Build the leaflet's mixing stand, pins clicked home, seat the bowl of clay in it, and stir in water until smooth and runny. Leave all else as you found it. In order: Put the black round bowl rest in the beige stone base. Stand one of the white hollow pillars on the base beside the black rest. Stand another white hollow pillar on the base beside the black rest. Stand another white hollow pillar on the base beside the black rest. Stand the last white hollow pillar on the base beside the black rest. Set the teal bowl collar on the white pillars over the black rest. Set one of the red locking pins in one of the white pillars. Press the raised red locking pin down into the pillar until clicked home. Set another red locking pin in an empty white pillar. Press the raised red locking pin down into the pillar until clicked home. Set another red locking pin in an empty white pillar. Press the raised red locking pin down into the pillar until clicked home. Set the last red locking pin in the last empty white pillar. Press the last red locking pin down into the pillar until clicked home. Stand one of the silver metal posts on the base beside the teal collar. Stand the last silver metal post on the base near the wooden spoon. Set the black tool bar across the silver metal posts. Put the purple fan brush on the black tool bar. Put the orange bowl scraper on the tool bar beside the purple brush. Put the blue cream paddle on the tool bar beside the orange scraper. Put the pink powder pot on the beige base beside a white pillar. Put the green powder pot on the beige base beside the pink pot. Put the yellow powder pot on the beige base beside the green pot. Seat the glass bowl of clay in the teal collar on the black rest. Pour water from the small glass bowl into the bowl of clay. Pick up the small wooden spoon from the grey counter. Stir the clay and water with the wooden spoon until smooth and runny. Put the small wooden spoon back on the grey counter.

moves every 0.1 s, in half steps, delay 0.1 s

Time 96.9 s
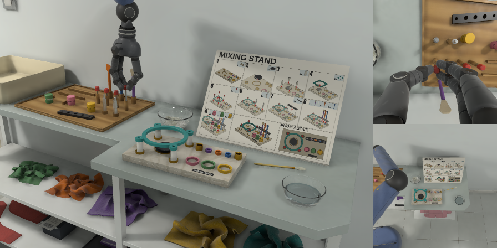C524 R447601578495600503412495548005t500486676i515512678m485514678e462479474

R532454432e524476434
R548470405t500508497i500494497e534482407
R556474392t500507497e534484398
R556478388e531488393
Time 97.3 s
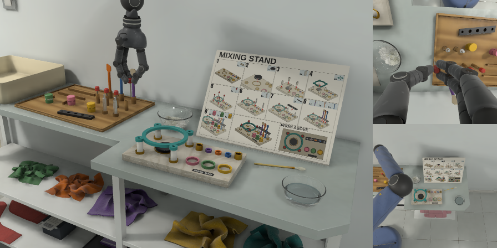C524 R457592560496600503412495548005t500486676i515512678m485514678e468471454

R553480391t500508497i500494498e526490395
R553486391t500509496m500492497e523498394
R555490391t500508497m500493498e519500394
R557492390i500495498e514502394
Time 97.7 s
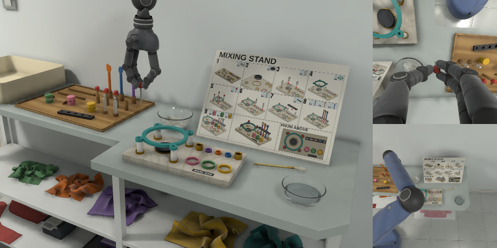C524 R467589540495600503412494548005t500486676i515512678m485514678e472469436

R556496388e511504396
R551498397e507506406
R544500411e504508419
R529506440i500494498m500493497e502510448
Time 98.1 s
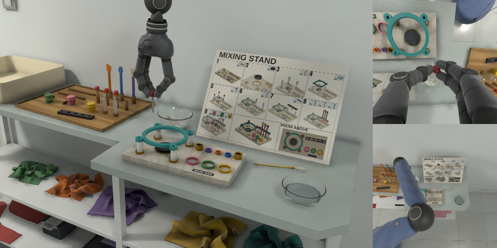C524 R479589517495600503412494548005t500486676i515512678m485514678e474469414

R515512466
R504508489
hold
hold
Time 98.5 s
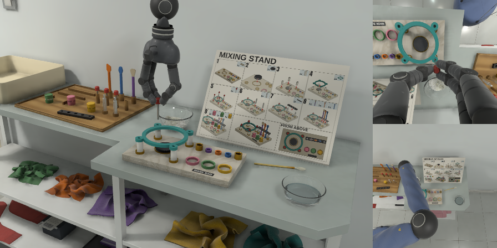C524 R482591511495600503412495548005t500486676i515512678m485514678e474470406

hold
R496502497
R496506497503500501500
R497508499
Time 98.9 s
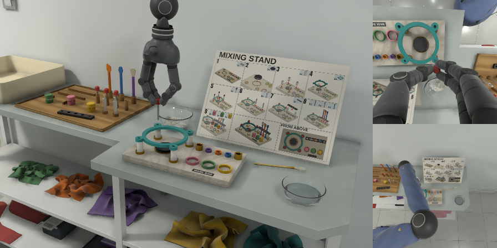C524 R482592510495600503412494548005t500486676i515512678m485514678e474471405

R497508499
R496508502
R496508502
R496508500
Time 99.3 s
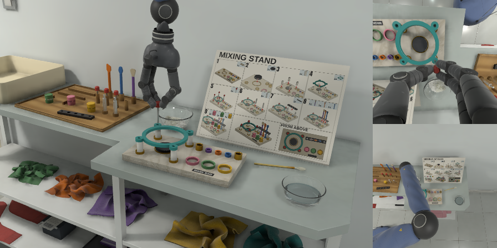C524 R482594511495600504412494548005t500486676i515512678m485514678e475472405

R497508499
R497506499
R498504501
hold
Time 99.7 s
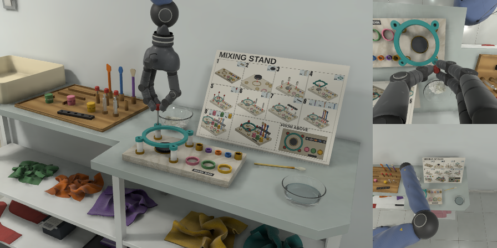C524 R482596510495600504413494548005t500486676i515512678m485514678e475474406

hold
R496496500
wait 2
R498498501
R499502503
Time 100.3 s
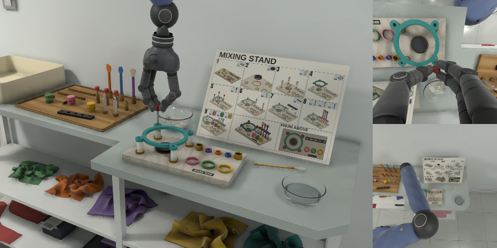C524 R482597510495600504412494548005t500486676i515512678m485514678e475474406

R498506501
R496508500
R496512500
R497514499
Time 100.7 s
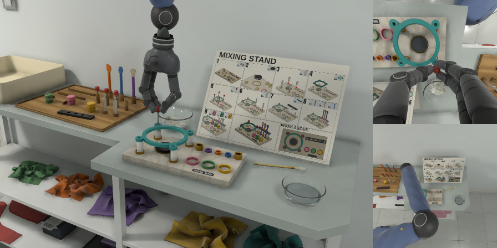C524 R482599511495600504413494548005t500486676i515512678m485514678e475475406

R497514499
R498512501
R498508501
Rt500509496i500493497m500492497
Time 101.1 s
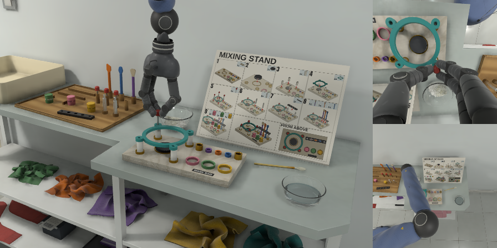C524 R482602511495600504413494548004t500486676i515511678m485514678e476477407

Rt500510496m500491497
Rt500511496i500492497
Rt500508497i500494498m500493498
Rt500503499i500498499m500498499
Rt500499500i500501500m500501500
Rt500497500i500502500m500502500
Rt500496500i500503500m500503500
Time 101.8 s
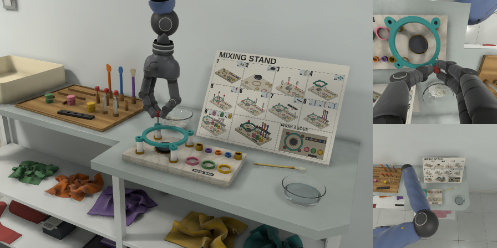C524 R483602511495600504413494548007t500485676i515512678m485515678e476477407

Rt500496500i500504500m500504500
Ri500504500
Ri500503500
R496494500i500502500
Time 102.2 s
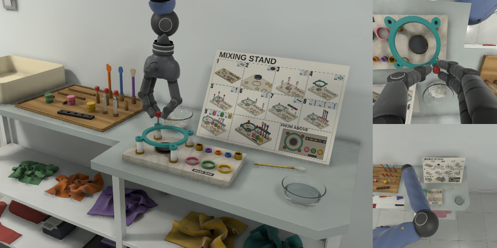C524 R483602511495600504413494548014t500481676i515516678m485519678e476477407

R496478500i500502500e497488499
R497462499t500499500
R496456502
R492464502
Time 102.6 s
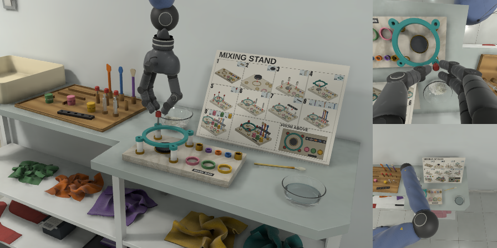C524 R482597511495600504412494548016t500480676i515518678m485519678e475474406

R484476508
R475488514499500503500
R475496516
R479500512
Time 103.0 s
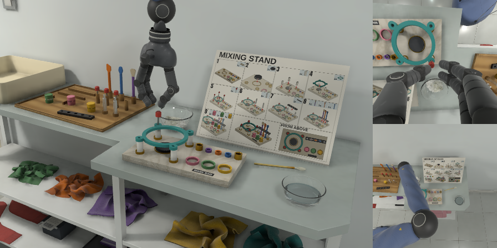C524 R479594513494600503413493548016t500480676i515518678m485519678e475473407

R487502506
R494504501
R497504499
R497508499
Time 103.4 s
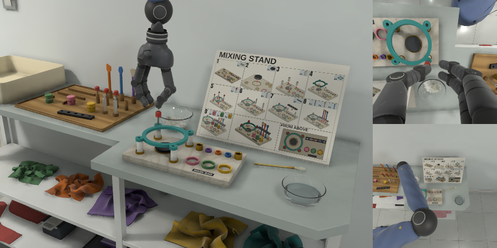C524 R478595513494600503413493548016t500480676i515518678m485519678e475473408

R496514502
R496520502
R497522499e503514507
R497526499e503514507
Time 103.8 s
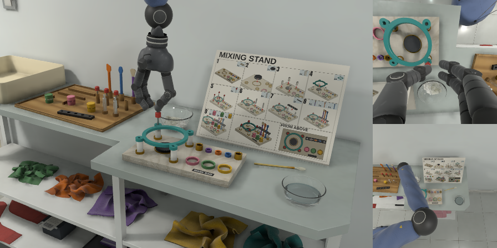C524 R478598514494600503413493548013t500483675i515518678m485519678e475475409

R496530500t500496502e503516507
R497534499t500495503
R497532499t500494503
R497530499t500494503
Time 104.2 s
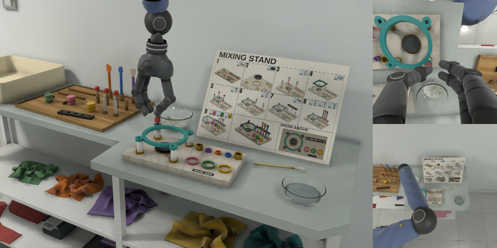C524 R478603514494600503413493548014t500483675i515518678m485519678e476476410

R496520500t500494503
Rt500493504
Rt500492504
Rt500492504
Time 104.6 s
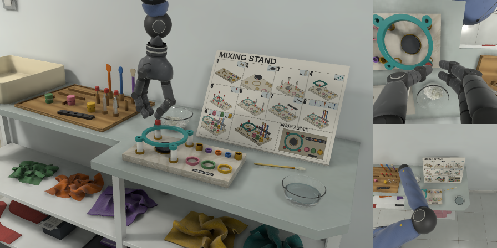C524 R478604514495600503413494548014t500483675i515518678m485519678e476477411

R496512500t500488504i500503501m500503500
R496494500t500487504i500503500
R492476506t500486504m500502500
R476466538
R454462572502500499500t500502499i500501500e495482564
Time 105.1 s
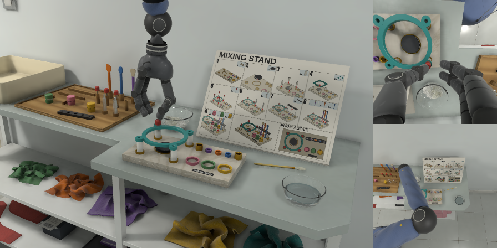C524 R477602515494600503413493548029t500470679i515521678m485521678e476476412

R439470601t500507498e492484596
R433476613499500498500t500507497e488490612
R432484618e484500618
R433488617t500502499e480504618
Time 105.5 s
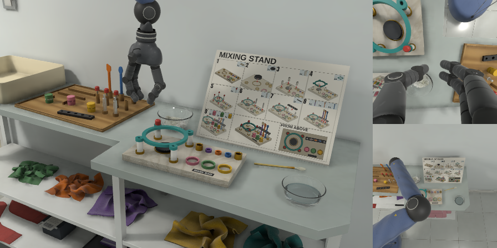C524 R465596536495600503413494548023t500476677i515521678m485521678e473473435

R433494615e475504616
R433496615e470508616
R431502616e465514618
R433504615501500497500e460520618
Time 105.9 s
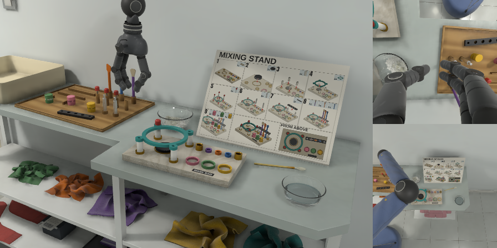C524 R452596560495600502413494548022t500477676i515521678m485521678e467473459

R436506609e457520611
R445508594e458516595
R460514565e470520567
R475518536
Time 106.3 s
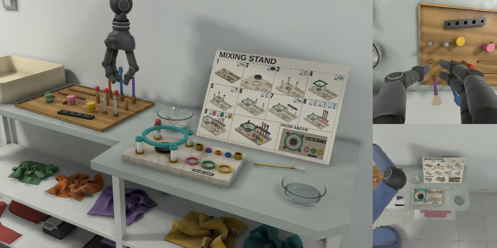C524 R440598582495600502413495548022t500477676i515521678m485521678e459476479

R490512511
R497502504
hold
hold
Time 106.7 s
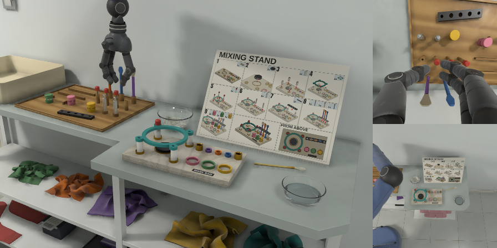C524 R438600585495600502413495548022t500477676i515521678m485521678e458477481

R494510496
R489522492
R490530493
R494532496
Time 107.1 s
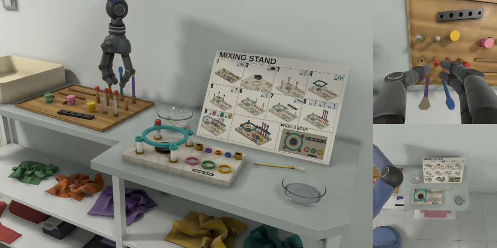C524 R437604584496600503413495548022t500477676i515521678m485521678e459480481

R496532500
R496528502
R496516502
hold
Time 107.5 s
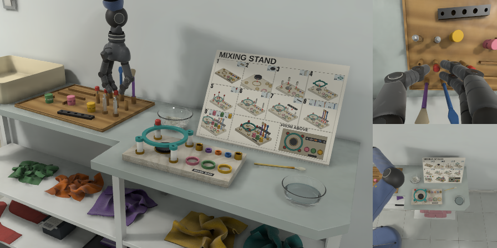C524 R437610584495600503413495548022t500477676i515521678m485521678e459484482

hold
hold
Rt500505500i500496500m500494500
hold
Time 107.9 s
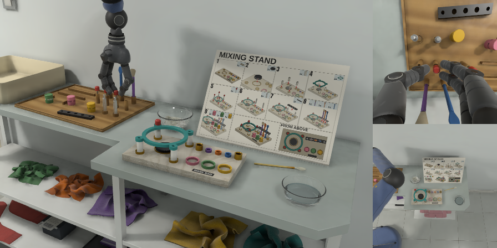C524 R437610584496600503413495548021t500478677i515521678m485521678e459484482

Rt500505500i500496500m500494500
Rt500505500i500495500m500494500
Rt500505500m500494500
Rt500505500i500495500m500494499
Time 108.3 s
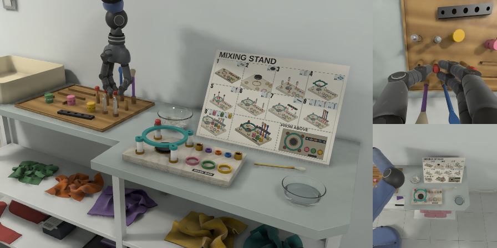C524 R437611584495600503413495548009t500484677i515516678m485514679e459484482

Rt500499500i500495500m500499499
Rt500501499i500499500m500497499
R497498499t500506498i500498499m500494498
Rt500511496i500496498m500492497
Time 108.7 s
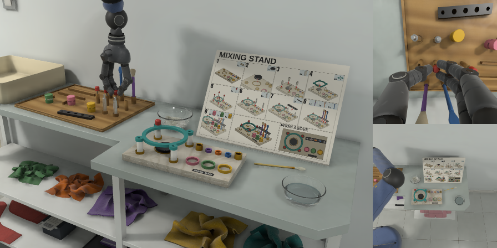C524 R437610584495600503413495548008t500483677i515514678m485513679e459484482

R497486499
R497466499i500495498m500492497
R497442499i500494498e496464495
R498424496
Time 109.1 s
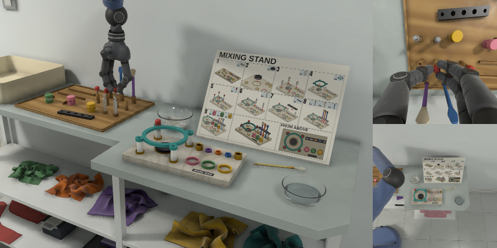C524 R437605584496600503413495548005t500486676i515514678m485512678e459480480

R510426475
R531448439
R550468408t500509496i500494497m500491496
R559478391t500511496i500493497m500490496e540482397
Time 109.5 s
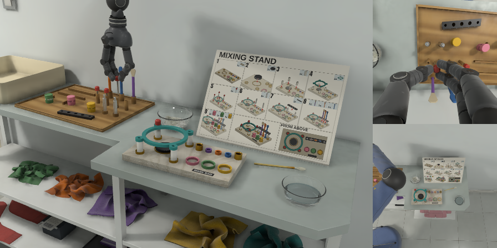C524 R441594575496600503413495548005t500486676i515513678m485512678e461474473

R559478386t500509496i500494497m500491497e536480393
R559478384t500508497i500495498m500492497e532484390
R559480384t500509496i500494498m500491497
R560482383t500510495i500493497
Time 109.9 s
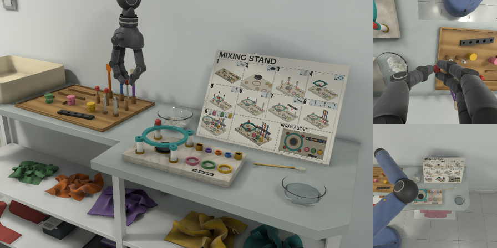C524 R456590548496600503413495548005t500486676i515513678m485512678e471469443

R561484385t500509497i500494498e520498387
R561488385t500510496i500493497m500490496e513496390
R560492383t500511496i500492497e509502392
R560494383t500508497i500495498m500492497e506508389
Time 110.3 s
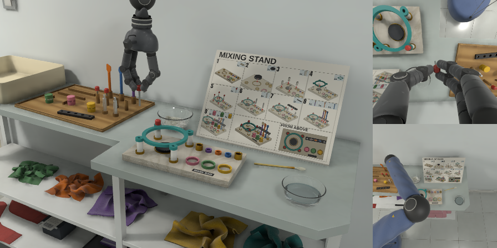C524 R469588524496600503413495548004t500486676i515513678m485512678e474468418

R560496383e502510391
R560500383i500494498e498514393
R560500383e494516397
R560504383e490518399
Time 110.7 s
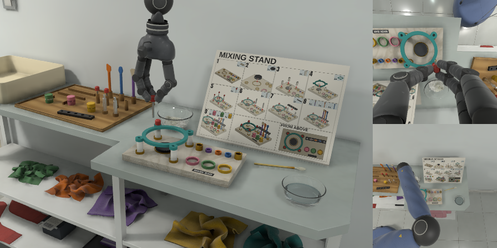C524 R482588500495600503413494548005t500486676i515513678m485512679e473470394

R558502389t500509497e487520407
R554502398t500510496i500493497m500491496e486520414
R542506419t500511495i500492497m500490496e488518437
R526512448
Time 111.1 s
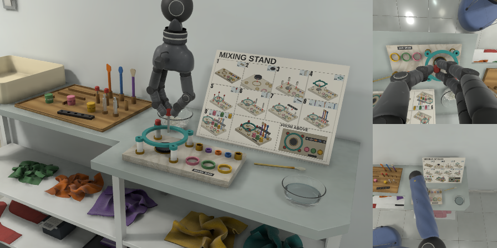C524 R494589478495600504413494548004t500486677i515513678m485512678e470473375

R510512475497500499500
Rt500507497i500494498m500492497
R497498499
hold
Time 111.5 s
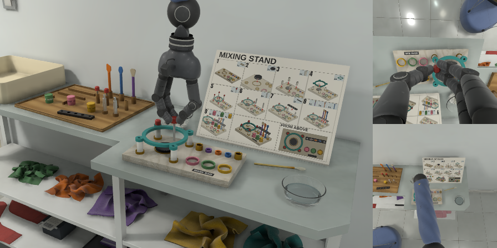C524 R496591475496600503413495548004t500486676i515513678m485512678e470475373

hold
R496502500503500501500
R496506502506500504500
R498508501
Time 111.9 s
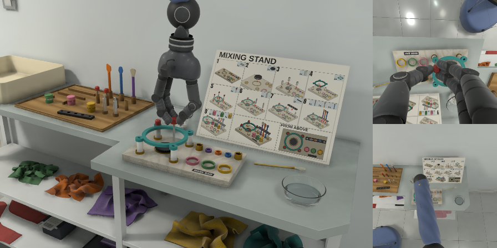C524 R496592475495600504413493548005t500486676i515513678m485512678e469476371

R498508501
R496508502
R496506500
R496506500
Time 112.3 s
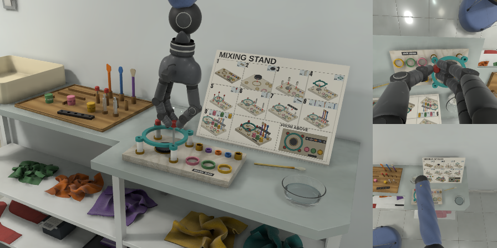C524 R496595475494600505413492548005t500486676i515513678m485512678e470477371

R497508499
R497508499
R497506499
hold
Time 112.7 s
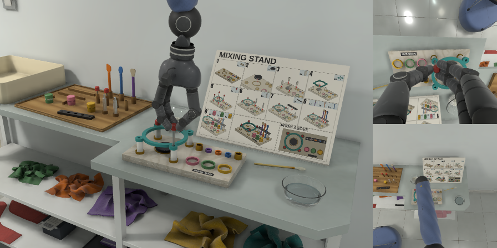C524 R496597475494600505413492548005t500486676i515513678m485512678e470478372

hold
hold
R498498501
R501500502
R500504500
